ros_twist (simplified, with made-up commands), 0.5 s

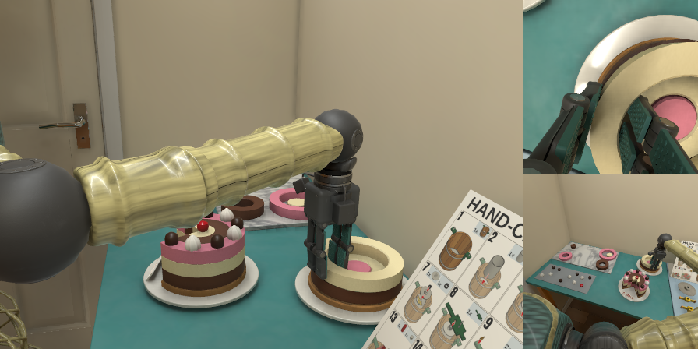R 626 -644 69, 1 1 -100, 99 -17 1, 30. Camera 105 -1199 481, 53 79 -32, 83 -55 2

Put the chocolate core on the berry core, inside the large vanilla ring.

twist: {linear: {x: -0.002, y: 0.000, z: 0.002}, angular: {x: 0.00, y: 0.00, z: 0.00}}
gripper: {position: 0.043}
